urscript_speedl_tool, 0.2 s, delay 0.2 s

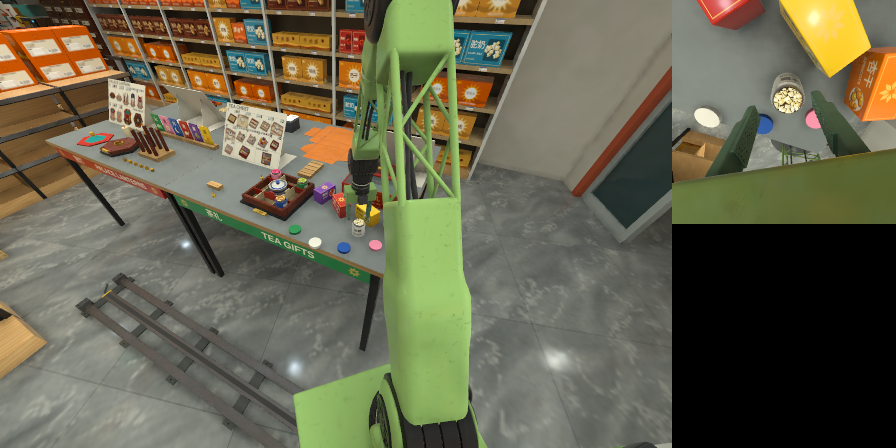R 87 654 737, 0 100 0, 98 0 21, 68. Base. Head -16 43. Camera 746, 0 69 73, 100 0 0

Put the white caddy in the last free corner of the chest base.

speedl(in_tool([0.000, 0.000, 0.000, 0.00, 0.00, 0.00]), a=5)
rq_move(89)
set_base([0.000, 0.000, 0.00])
set_head([0.00, 0.00])
